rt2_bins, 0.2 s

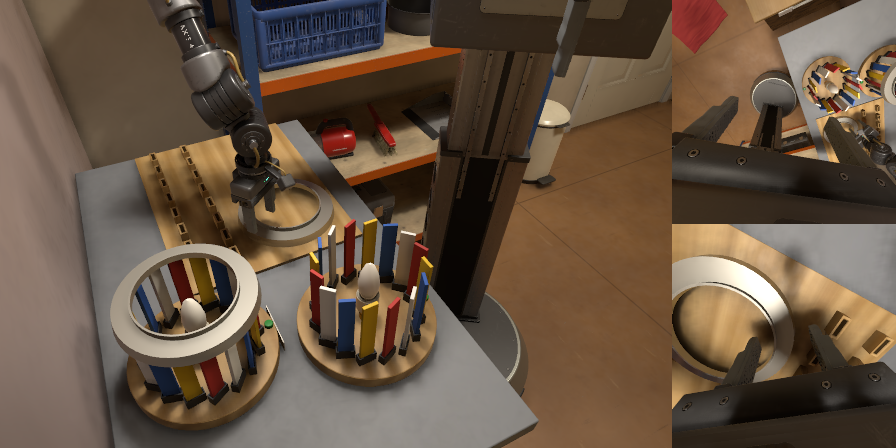R 225 -483 75, 0 0 -100, 96 -30 0, 62. L 457 -2 546, 0 0 -100, 0 -100 0, 110. Base. Camera 954 -222 759, -72 -10 -68, -14 99 0

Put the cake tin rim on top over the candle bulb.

0 128 127 127 128 128 128 112 128 128 128 128 128 128 0 128 128 128
